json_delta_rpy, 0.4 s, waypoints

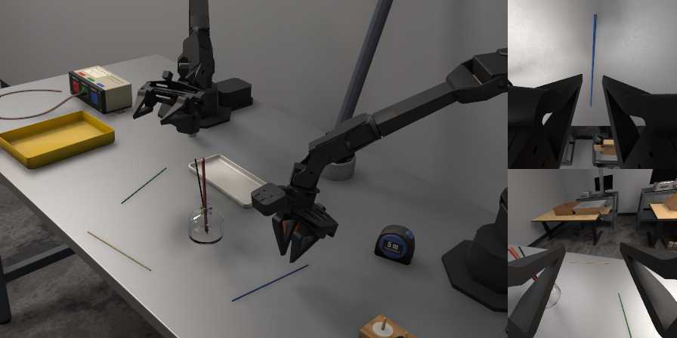R 427 -156 201, 92 35 -20, 34 -94 -8, 66. L 382 207 54, 23 -3 -97, 11 99 -1, 24. Camera 1062 784 729, -62 -62 -49, -73 68 6

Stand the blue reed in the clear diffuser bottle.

{"right": {"position": {"x": 0.0, "y": 0.1, "z": 0.0}, "rotation": {"roll": 0.1, "pitch": 0.1, "yaw": 0.0}}, "left": {"position": {"x": -1.3, "y": -0.4, "z": -8.2}, "rotation": {"roll": 0.0, "pitch": 1.4, "yaw": 0.9}}}
